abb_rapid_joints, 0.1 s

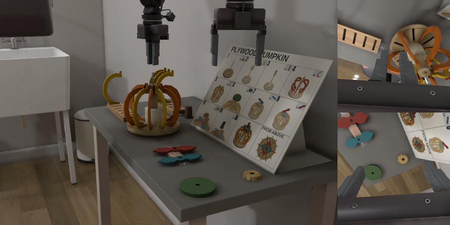R joints 127 46 -136 94 -71 24 -117, 515 -318 1022, -1 0 -100, 93 -38 -1, 95. L joints 118 22 -127 102 -59 20 3, 477 100 970, 0 0 -100, 27 -96 0, 17. Torso joints 757. Base. Camera -16 -1044 1146, 42 87 -28, 90 -44 0
T_ROB_R: MoveAbsJ [127.1,46.4,-135.7,93.9,-71.3,23.6,-116.6], vmax, fine, tool0;
T_ROB_R: g_MoveTo 94.5;
T_ROB_L: MoveAbsJ [117.8,21.7,-127.0,102.2,-59.3,19.8,3.0], vmax, fine, tool0;
T_ROB_L: g_MoveTo 17.3;
Set_torso [757.3];
Set_base [0.0,0.0,0.0];

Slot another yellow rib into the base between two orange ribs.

T_ROB_R: MoveAbsJ [127.3,46.4,-135.7,93.9,-71.4,23.7,-116.7], vmax, fine, tool0;
T_ROB_L: MoveAbsJ [114.6,26.7,-127.2,95.2,-62.4,19.1,-13.9], vmax, fine, tool0;
Set_torso [756.2];
Set_base [-0.1,-0.1,0.0];
